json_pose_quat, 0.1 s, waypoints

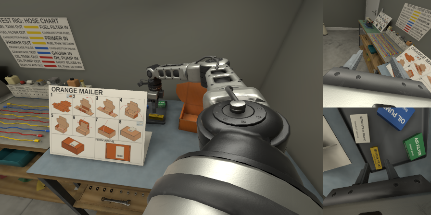R 394 -588 937, 0 0 -100, 28 -96 0, 42. L 503 33 1212, 93 -16 -34, -17 -99 1, 80. Base. Head -62 36. Camera 81 -78 1369, 38 -72 -58, -88 -47 0
{"right": {"position": [0.394, -0.588, 0.937], "rotation": [0.001, -0.990, -0.144, 0.000], "gripper": 0.042}, "left": {"position": [0.503, 0.033, 1.212], "rotation": [0.053, 0.817, -0.066, 0.571], "gripper": 0.080}, "base": [0.000, 0.000, 0.000], "head": [-1.079, 0.621]}

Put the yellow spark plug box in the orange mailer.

{"right": {"position": [0.394, -0.588, 0.935], "rotation": [-0.002, -0.990, -0.144, -0.003], "gripper": 0.043}, "head": [-1.078, 0.621]}
